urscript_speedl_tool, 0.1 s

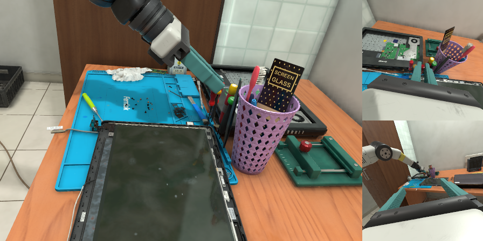R -541 86 94, 83 7 55, 55 -1 -84, 110. L 94 224 495, 78 62 -1, -1 -1 -100, 11. Camera 343, 6 54 84, 99 -12 0

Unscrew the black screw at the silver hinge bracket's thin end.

speedl(in_tool([0.000, 0.000, 0.001, 0.00, 0.00, 0.00]), a=5) # right
rq_move(0) # right
speedl(in_tool([0.006, 0.000, -0.002, -0.78, 0.01, 0.62]), a=5) # left
rq_move(255) # left
